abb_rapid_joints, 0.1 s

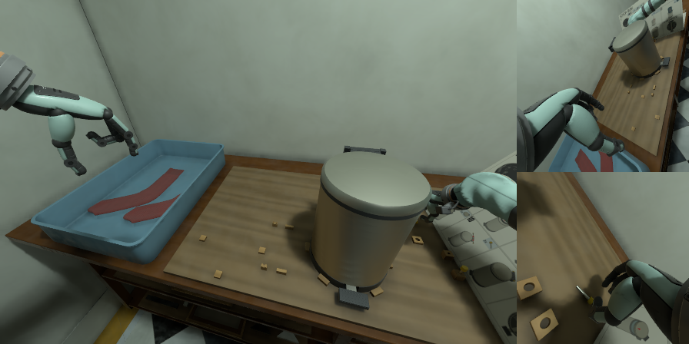R joints 79 50 -67 46 107 -53 3, 722 -312 853, 0 0 -100, 94 33 0, 11, tips 14 22 91, 15 56 91, 5 37 62. L joints 69 121 -25 115 154 -86 25, 383 329 1184, 0 0 -100, -86 51 0, 41, tips 13 -3 104, 13 -76 106, 5 -37 62. Torso joints 194. Base. Camera 183 25 1332, 79 24 -56, 26 -96 -5
T_ROB_R: MoveAbsJ [79.5,50.4,-67.5,45.9,107.1,-52.8,3.2], vmax, fine, tool0;
T_ROB_R: g_MoveTo 11.4;
T_ROB_R: Set_thumb [14.2,22.5,90.5];
T_ROB_R: Set_index [14.6,56.4,91.3];
T_ROB_R: Set_middle [5.3,36.6,62.4];
T_ROB_L: MoveAbsJ [68.8,121.3,-24.9,115.3,154.3,-85.5,25.2], vmax, fine, tool0;
T_ROB_L: g_MoveTo 40.9;
T_ROB_L: Set_thumb [12.7,-2.9,104.3];
T_ROB_L: Set_index [13.1,-76.0,105.5];
T_ROB_L: Set_middle [5.0,-36.8,62.2];
Set_torso [194.3];
Set_base [0.0,0.0,0.0];

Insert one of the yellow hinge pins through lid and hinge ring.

T_ROB_R: MoveAbsJ [79.5,50.3,-68.0,46.1,106.2,-52.1,4.8], vmax, fine, tool0;
T_ROB_R: g_MoveTo 11.0;
T_ROB_R: Set_thumb [14.2,23.5,90.5];
T_ROB_R: Set_index [14.6,55.4,91.3];
T_ROB_R: Set_middle [5.2,37.0,62.7];
T_ROB_L: g_MoveTo 40.5;
T_ROB_L: Set_thumb [12.6,-2.9,104.3];
T_ROB_L: Set_index [13.8,-76.0,105.5];
T_ROB_L: Set_middle [5.0,-36.8,62.4];
